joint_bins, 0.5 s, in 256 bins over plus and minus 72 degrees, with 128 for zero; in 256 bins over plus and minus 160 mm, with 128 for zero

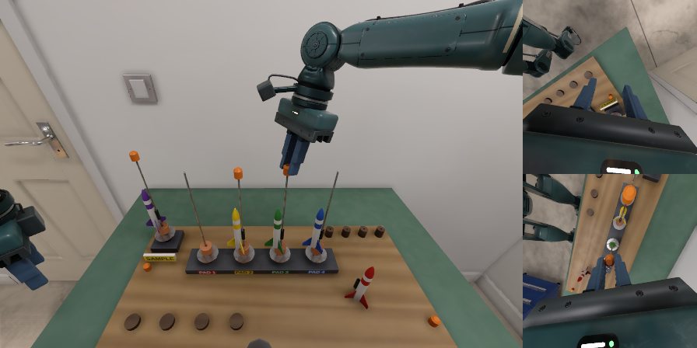R joints 125 21 -118 82 138 -79 108, 475 -61 346, -12 21 -97, 87 50 0, 17. L joints 96 89 -90 123 93 -97 -11, 327 393 228, -3 3 -100, 71 70 0, 47. Torso joints 412. Base. Head 0 35. Camera 117 -1 577, 82 -1 -57, -1 -100 0

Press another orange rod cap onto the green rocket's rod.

127 128 128 130 127 130 129 0 128 128 128 128 128 128 128 109 128 128 128 128 128 128
